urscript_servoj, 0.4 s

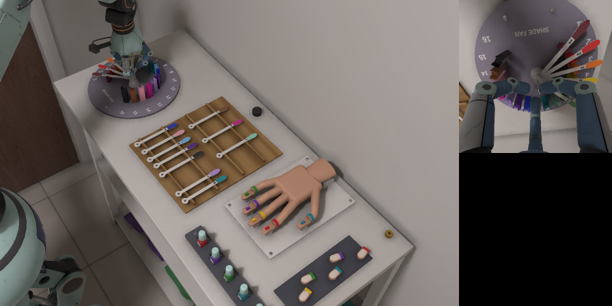R joints -30 43 86 -5 42 -20, 482 296 867, 3 3 -100, 60 80 4, 20, tips 0 -18 133, 16 9 133, -15 9 133. Torso joints 281. Base. Camera 78 -766 1829, 37 52 -77, 82 -57 0
servoj([-0.5273, 0.7539, 1.5084, -0.0811, 0.7318, -0.3493])
rq_move(219)
set_thumb([0.000, -0.018, 0.133])
set_index([0.016, 0.009, 0.133])
set_middle([-0.015, 0.009, 0.133])
set_torso([0.281])
set_base([0.000, 0.000, 0.0000])

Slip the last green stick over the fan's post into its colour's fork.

servoj([-0.3626, 0.6429, 1.6347, -0.0566, 0.7132, -0.3632])
rq_move(217)
set_thumb([0.000, -0.019, 0.133])
set_index([0.017, 0.009, 0.133])
set_middle([-0.016, 0.009, 0.133])
set_base([0.000, 0.000, -0.0001])
